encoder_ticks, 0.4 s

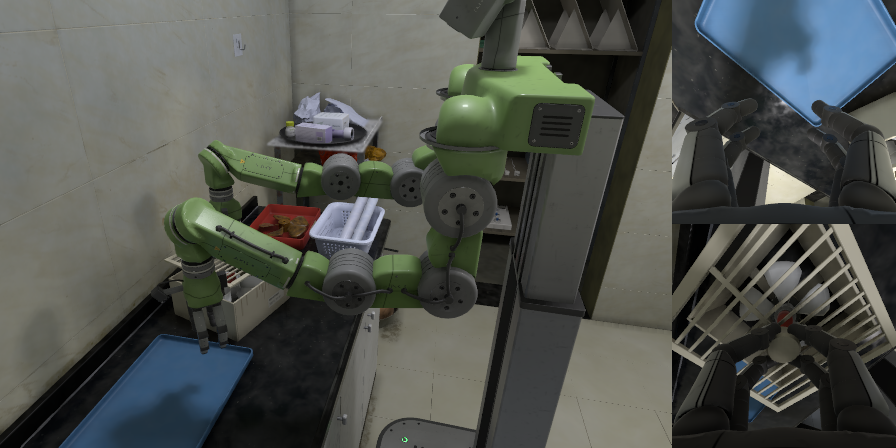R joints -14 43 39 22 133 132 -68, 656 -50 184, 0 2 -100, -83 -56 -1, 6, tips 20 -10 145, 18 12 145, -18 8 145, -18 -10 145. L joints 9 0 74 43 110 159 -127, 538 269 175, 0 0 -100, 66 -75 0, 60, tips 18 38 146, 18 -38 146, -18 -38 146, -18 37 146. Torso joints 647. Base. Camera 95 934 788, 23 -87 -43, -97 -25 0
1889,2542,2494,2300,3559,3549,1275,6,20,-10,145,18,12,145,-18,8,145,-18,-10,145,2149,2053,2887,2534,3301,3860,599,60,18,38,146,18,-38,146,-18,-38,146,-18,37,146,647,0,0,2048

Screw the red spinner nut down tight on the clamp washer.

1889,2528,2450,2329,3592,3498,1308,0,15,14,131,23,-29,115,-13,-28,117,-12,26,121,2149,2052,2887,2534,3301,3860,598,60,19,38,146,18,-38,146,-18,-38,146,-18,38,146,648,0,0,2048
